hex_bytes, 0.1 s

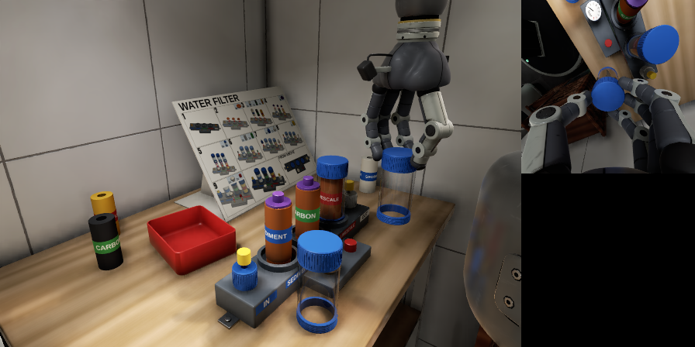R 242 162 548, 1 100 2, -33 -2 94, 50, tips 0 -38 175, 30 25 178, 0 36 178, -30 10 178. Camera 1081, -1 34 94, 100 3 0

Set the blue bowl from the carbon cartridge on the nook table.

7FE7FF8C47FC7FA8DBC3D800800800800800800800800800800800800
